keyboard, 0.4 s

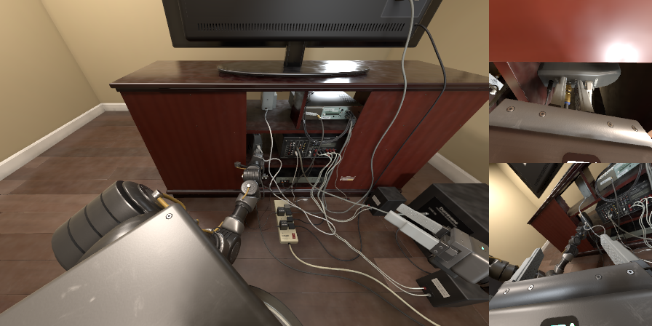R 345 324 197, -51 7 85, 79 43 44, 110. L 69 557 716, 16 11 98, 26 -96 7, 18. Head 45 41. Camera 813, 0 66 75, 100 0 0

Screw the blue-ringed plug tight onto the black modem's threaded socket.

L> d1 f7 i10 l35
